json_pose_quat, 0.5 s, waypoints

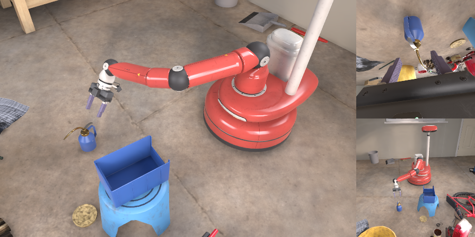R 696 -388 199, 61 11 -79, -18 98 0, 69. Camera 1078 640 1252, -46 -51 -73, -77 64 3
{"arm": {"position": [0.696, -0.388, 0.199], "rotation": [0.326, -0.086, 0.941, 0.027], "gripper": 0.069}}

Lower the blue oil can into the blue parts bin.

{"arm": {"position": [0.737, -0.381, 0.147], "gripper": 0.066}}
